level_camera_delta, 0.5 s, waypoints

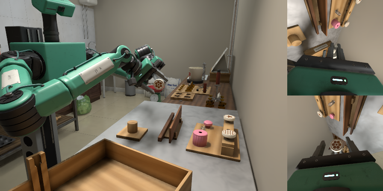R 62 178 814, 73 59 34, -67 71 20, 70. L 82 180 882, 40 59 -70, 66 -71 -22, 11. Base. Camera 1206, 0 26 96, 100 0 0

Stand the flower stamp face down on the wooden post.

R470471410 L474516493529528463497 B500500500
